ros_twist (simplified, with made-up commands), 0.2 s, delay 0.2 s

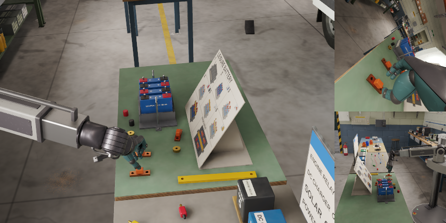R 546 -307 61, 33 -6 -94, 40 91 8, 32, tips 15 24 122, 24 71 123, 6 71 123, -9 31 78, -18 32 70. Base. Camera 160 -1337 949, 38 76 -54, 88 -47 -5

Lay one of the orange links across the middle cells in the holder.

twist: {linear: {x: -0.001, y: 0.002, z: -0.017}, angular: {x: 0.00, y: 0.00, z: 0.00}}
gripper: {position: 0.032}
thumb: {thumb_x: 0.000, thumb_y: 0.000, thumb_z: 0.000}
index: {index_x: 0.000, index_y: 0.000, index_z: 0.000}
middle: {middle_x: 0.000, middle_y: 0.000, middle_z: 0.000}
ring: {ring_x: 0.000, ring_y: 0.000, ring_z: 0.000}
little: {little_x: 0.000, little_y: 0.000, little_z: 0.000}
cmd_vel: {linear: {x: 0.000, y: 0.000}, angular: {z: 0.00}}
